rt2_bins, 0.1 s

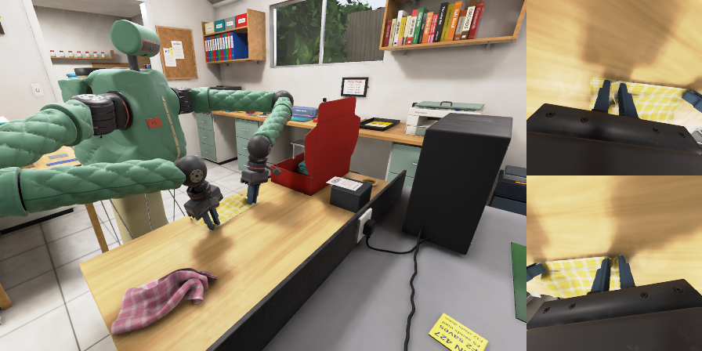R 589 -291 18, 9 23 -97, -24 -94 -24, 16. L 641 -105 17, -8 -23 -97, -24 -94 24, 16. Base. Camera 1003 -838 468, -36 85 -39, 92 38 -2

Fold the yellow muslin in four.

0 128 126 127 128 128 128 218 129 130 128 128 128 128 217 128 128 128
